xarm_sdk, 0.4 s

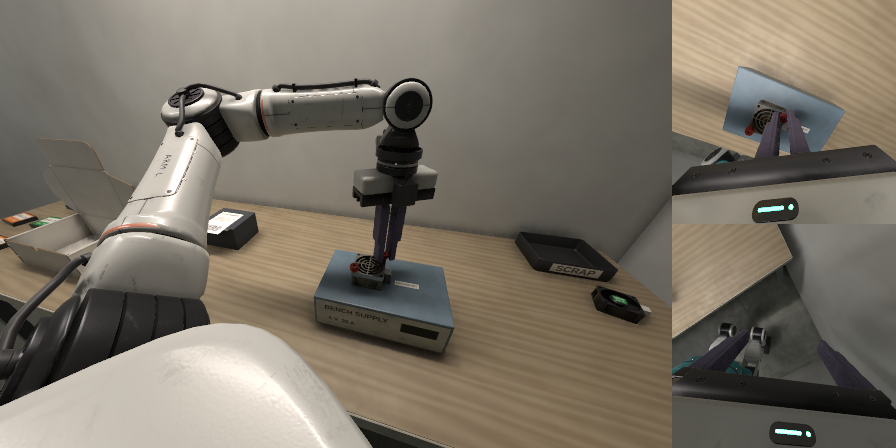R 397 -314 305, 0 0 -100, 0 -100 0, 128. L 406 305 128, 0 0 -100, 94 -35 0, 14. Base. Head 54 30. Camera 122 73 400, 50 70 -50, 81 -58 0
right.set_servo_cartesian([396.6, -314.3, 305.4, 180.0, 0.0, 0.1])
right.set_gripper_position(850)
left.set_servo_cartesian([405.6, 305.1, 127.9, -179.8, 0.2, 69.5])
left.set_gripper_position(92)
base.move(0.0, 0.0, 0.0)
head.move(54.5, 30.2)

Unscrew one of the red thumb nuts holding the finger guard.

right.set_servo_cartesian([396.6, -314.4, 305.1, 180.0, 0.0, 0.0])
left.set_servo_cartesian([405.5, 305.2, 127.8, -179.9, 0.0, 116.3])
left.set_gripper_position(0)
base.move(-0.1, 0.0, 0.0)
